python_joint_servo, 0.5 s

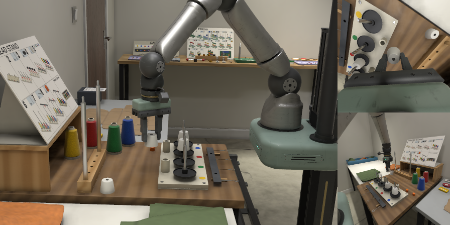R joints -6 35 29 101 -21 50 -77, 502 246 932, 0 0 -100, 85 53 0, 36. Torso joints 518. Camera 442 1478 1353, 1 -96 -27, -100 -1 2
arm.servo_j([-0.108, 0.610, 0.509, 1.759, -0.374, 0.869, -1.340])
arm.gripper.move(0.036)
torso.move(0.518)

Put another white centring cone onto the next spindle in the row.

arm.servo_j([0.000, 0.335, 0.586, 2.074, -0.251, 0.802, -1.355])
arm.gripper.move(0.027)
